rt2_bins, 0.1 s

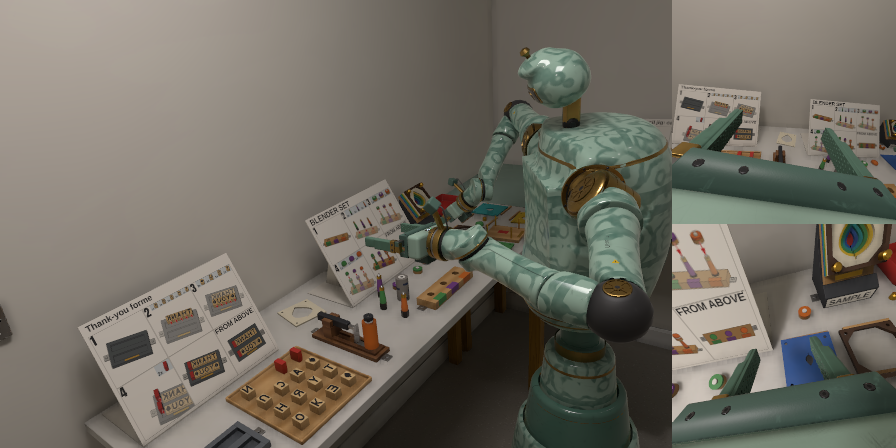R 327 -486 114, 61 -41 -67, -55 -84 1, 70. L 466 193 374, 79 -60 -7, -61 -79 -11, 110. Base. Camera 393 1269 837, 16 -92 -37, -98 -12 -12

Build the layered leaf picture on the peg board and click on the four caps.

0 126 128 116 127 126 126 132 128 128 128 128 128 128 0 128 128 128
